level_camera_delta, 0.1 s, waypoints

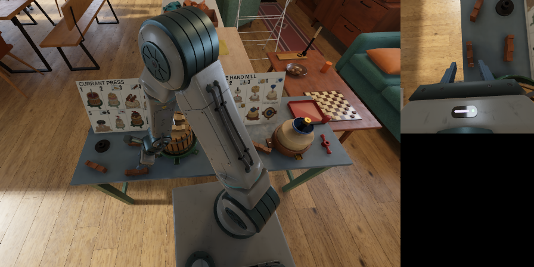R -260 657 290, -54 84 -6, -10 0 99, 52. Base. Head -8 57. Camera 818, 0 84 55, 100 0 0

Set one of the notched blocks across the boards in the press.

R485568501500498500500 B501500500 E502500
